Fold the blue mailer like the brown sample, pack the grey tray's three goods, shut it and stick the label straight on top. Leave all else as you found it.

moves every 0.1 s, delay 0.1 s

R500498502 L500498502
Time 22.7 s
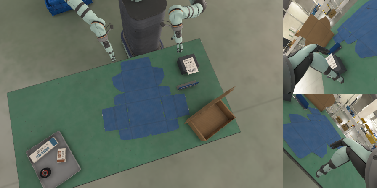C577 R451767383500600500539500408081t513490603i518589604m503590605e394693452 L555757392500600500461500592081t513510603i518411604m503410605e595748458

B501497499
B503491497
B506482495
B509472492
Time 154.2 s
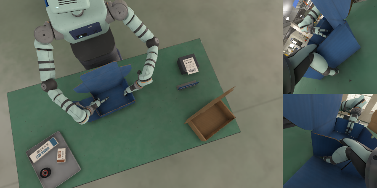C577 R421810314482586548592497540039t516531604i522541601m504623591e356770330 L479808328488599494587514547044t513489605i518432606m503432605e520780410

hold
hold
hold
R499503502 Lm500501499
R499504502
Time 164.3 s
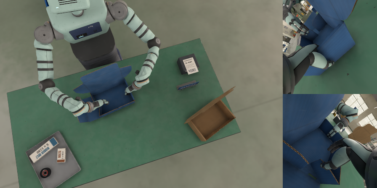C577 R433789302508600503592491537044t513511605i518567605m504568605e351766329 L481808330506600502589493545005t512461603i518445604m503443603e522774405

R455481491501503499500
R450484491501504500500
R449487489501504499500
R449490487502503496500
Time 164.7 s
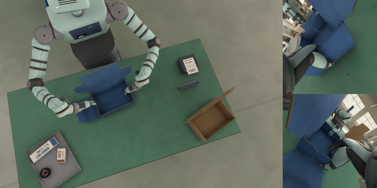C577 R412782298510599503594489532044t513511605i518567605m504568605e334763331 L481808330506600503589493545005t512461603i518445604m503443603e522774405

R449494485503503493500e470502513
R449498481504503489500
R449503479504503486500
R450505479504503485500
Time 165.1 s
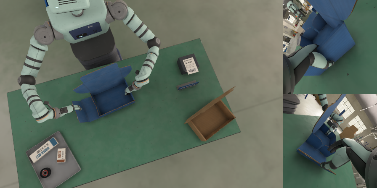C577 R390781290526596507592473527044t513511605i518567605m504568605e321764337 L481808330507600503589493545005t512461603i518445604m503443603e522774405

R459510483505503485500
R475520490505502485500
R491529496505501484500
R501533500504500484500e519529506
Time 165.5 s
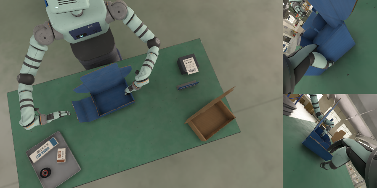C577 R379787285546588512585452522044t513511605i518567605m504568605e319768341 L481808330507600503589493545005t512461603i518445604m503443603e522774405

R505534502504500485500e526531505
R505535503504500485500e530527503
R504527503503500489500e526517501
R503512502501500495500
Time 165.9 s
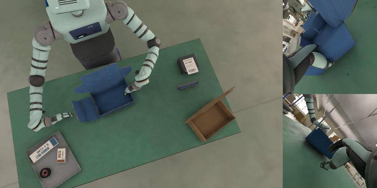C577 R381803286567572517570431518044t513511605i518567605m504568605e331782343 L481808330507600503589493545005t512461603i518445604m503443603e522774405

hold
hold
R500499501
hold
R504498502
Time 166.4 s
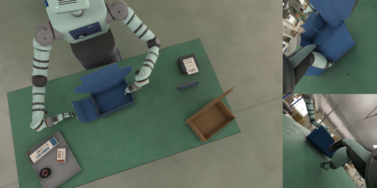C577 R381804286567572517569430518044t513511605i518567605m504568605e332782343 L481808330507600503589493545005t512461603i518445604m503443603e522774405

R510496505500500499500
R513496508
R515495509501500499500
R515495508501501498500
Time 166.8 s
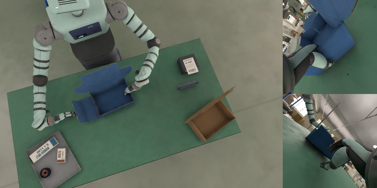C577 R385803288568571517569430518044t513511605i518567605m504568605e332784345 L481808330507600503589493545005t512461603i518445604m503443603e522774405

R515496508
R515494508500500499500
R516490508500499499500
R517487508500498499500
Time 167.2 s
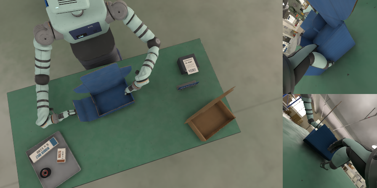C577 R392801292569570517568428517044t513511605i518567605m504568605e333788348 L481808330507600503589493545005t512461603i518445604m503443603e522774405

R518486508500498500500m499499501
R518486508500498500500
R518487508500497500500
R519488508501497500500
